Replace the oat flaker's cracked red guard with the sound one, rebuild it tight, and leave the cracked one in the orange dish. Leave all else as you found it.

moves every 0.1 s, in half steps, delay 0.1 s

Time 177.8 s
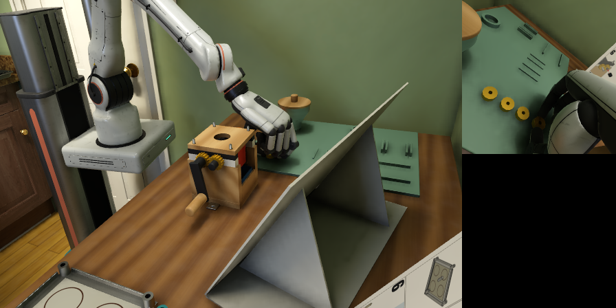C527 R520611459499600501591501459007t524545654i525585657m509562598r486557587l470557578e417492518

R498436500m500500496r500501496l500501497
R498422500m500500496r500501496l500501497
R498410498m500500496r499501496l500501497
R495402497
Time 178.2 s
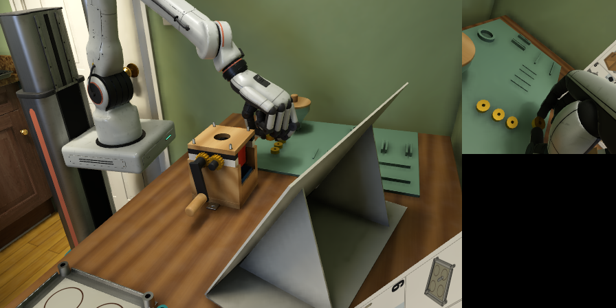C527 R520596459500600500591500459007t524545654i525585657m509562593r486558583l470558575e412491521

R489400492m500501497r499502498l500501498
R475408477
R458422464m500502499r500502499l500501499
R442446448
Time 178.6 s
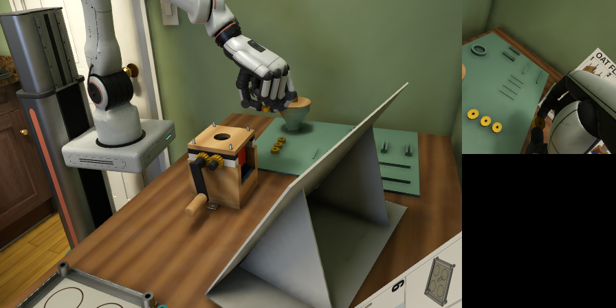C527 R516576455500600500591500458007t524545654i525585657m509563589r486559580l469559573e405489525

R430466437
R426484432
R426496434
R424500432
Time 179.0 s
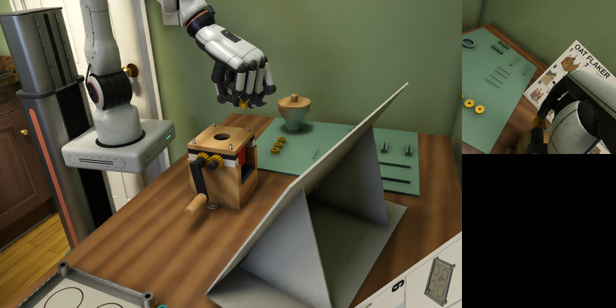C527 R502569442500600501591500459008t524545654i525585657m509564589r486560580l469560572e402489526

R424500432
R426500434
R428500438
R438502446
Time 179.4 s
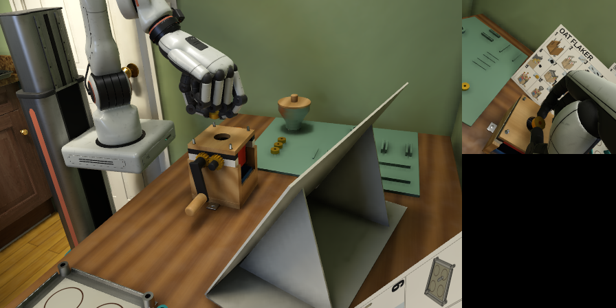C527 R485570427500600501591500459008t524545654i525585657m509564589r486560580l469560572e402489524

R451506456
R470516472
R484522486
R493514495
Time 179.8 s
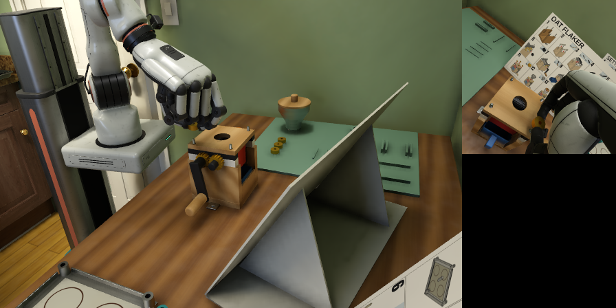C527 R476572419500600501591500459008t524545654i525585657m509564589r486560580l469560572e402490520

R498504500
hold
hold
R500506502
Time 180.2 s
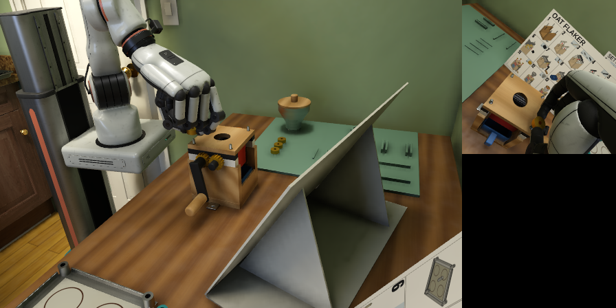C527 R476573419500600501591501459008t524545654i525585657m509564589r486560580l469560572e403490519

R500514500
R500514500
R500508500
R498506502
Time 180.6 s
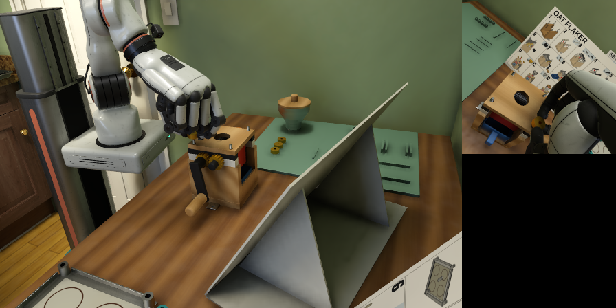C527 R476576419500600501591501459008t524545654i525585657m509564589r486560580l469560572e403490519

R498506502
Rt501505499i501494497r499501499
hold
hold
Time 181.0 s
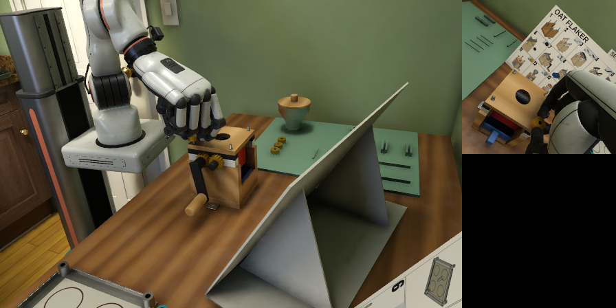C527 R476577419500600501591501459008t525545654i525585656m509564589r486560579l469560572e403490519

R500502502
R500504502
R500504502
hold
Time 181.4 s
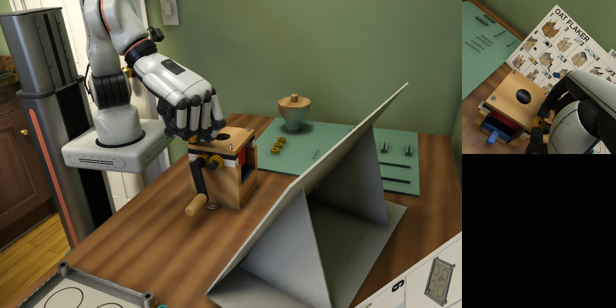C527 R476578419500600501591501459008t525545655i525585656m509564589r485561579l469560572e403490519

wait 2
Rt501505498i501496498
Rt500502499i500499499
Rt500499500i500501500
Rt500498500i500501500
Rt500498500i500502500
Rt500498500i500502500
Rt500494500i499507500m500499502r500499502l500499502
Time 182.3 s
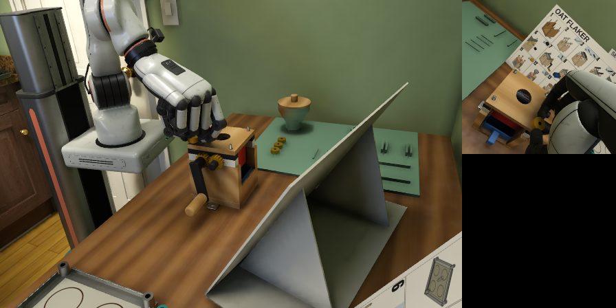C527 R476578419500600501591501459012t525542655i525587656m509564589r485561579l469560572e403490519

Ri499508500m500499508r501496504
Rt499497500m500497511r500497509l500498506
Rm500498510r500499506l502497508
Rm500500508r500500504l501498505
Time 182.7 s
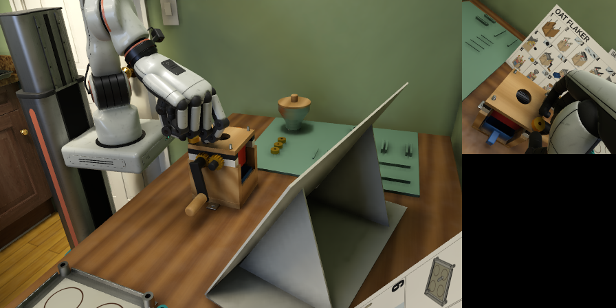C527 R476578419500600501591501459020t524537655i524595656m509561599r486557586l468558576e403490519

Rr500500503l501500502
R498496500m500501503r500500503l500500502
R498478500r500500503
R503460504r500500503l500500502
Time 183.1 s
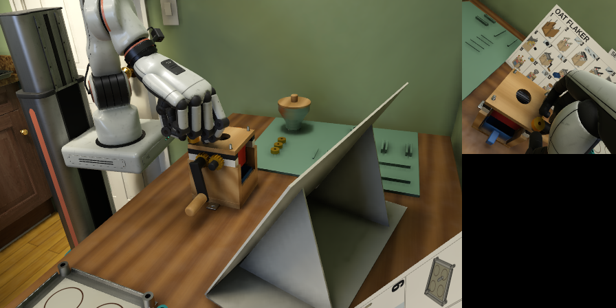C527 R476577419500600501591501459020t524538655i524595656m509562605r486557590l469556581e403490519

R517456522r500500503l501500502
R534468540r500500503
R551482559
R561494574m500500501l501499501
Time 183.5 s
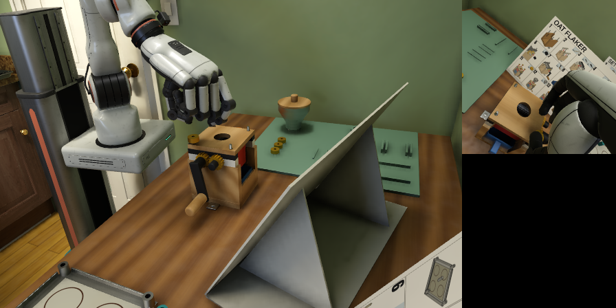C527 R481570424500600501591501459020t524538655i524595657m509562605r486557593l470556584e402489522

R568498581
R568498581500500500500
R568498583
R568498581
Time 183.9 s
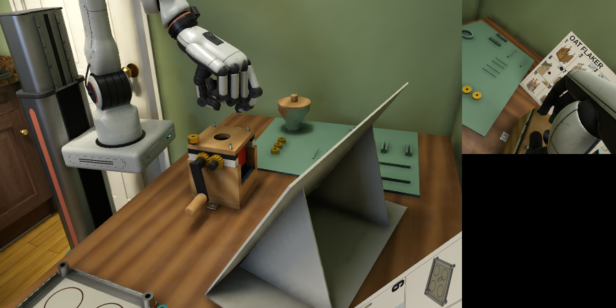C527 R496570442498600500591502458020t524538655i524595657m509562606r486557594l470555584e400489528

R568498581
R568500581
R568498581
R568500581
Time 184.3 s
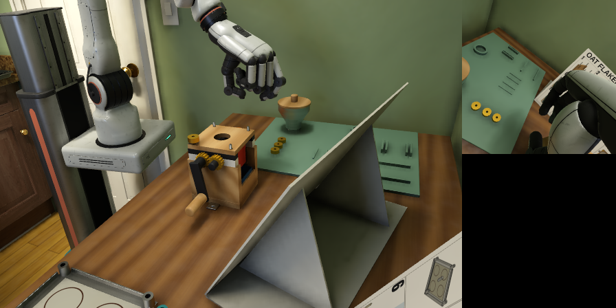C527 R511570459498600500591502458020t524538655i524595657m509562606r486557594l470555584e399489530

R566508579
R563522576
R556544567
R544568554
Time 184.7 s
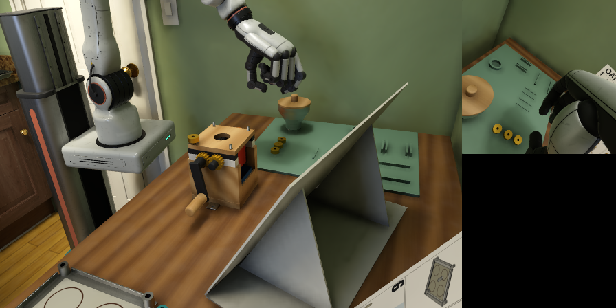C527 R524572474498600500591502458020t524538655i524595657m509562606r486557594l470555584e402489529

R527588534
R512598516
R501592504
R498580498
